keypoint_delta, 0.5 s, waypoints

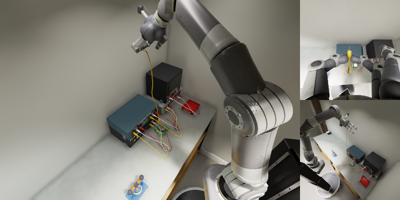R -41 288 689, -44 78 45, 67 -5 74, 4, tips 0 -16 159, 30 93 176, 0 11 161, -30 94 176. Base. Camera 1017, 0 67 75, 100 1 0

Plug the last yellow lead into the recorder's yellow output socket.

R609528556503515465491516462t500523483i500500500m500466472r500500500 B500500501
